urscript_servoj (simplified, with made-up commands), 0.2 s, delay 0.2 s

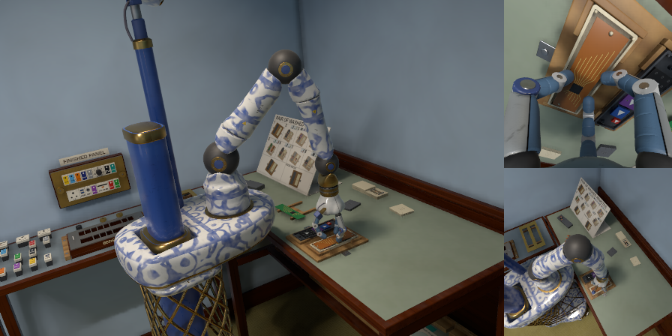R joints 38 35 4 134 -12 11 -106, 327 -184 37, 1 0 -100, 12 99 0, 40, tips 0 -30 146, 23 14 146, -23 15 146. Torso joints 584. Base. Camera -516 -1142 760, 48 81 -34, 83 -55 -13
servoj([0.6670, 0.6139, 0.0696, 2.3318, -0.2108, 0.1937, -1.8506])
rq_move(182)
set_thumb([0.000, -0.030, 0.146])
set_index([0.023, 0.014, 0.146])
set_middle([-0.023, 0.015, 0.146])
set_torso([0.584])
set_base([0.000, 0.000, 0.0000])

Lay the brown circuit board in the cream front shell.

servoj([0.6676, 0.6123, 0.0703, 2.3319, -0.2105, 0.1955, -1.8508])
rq_move(168)
set_thumb([0.000, -0.032, 0.146])
set_index([0.028, 0.016, 0.147])
set_middle([-0.027, 0.016, 0.147])
set_base([0.000, 0.000, -0.0001])
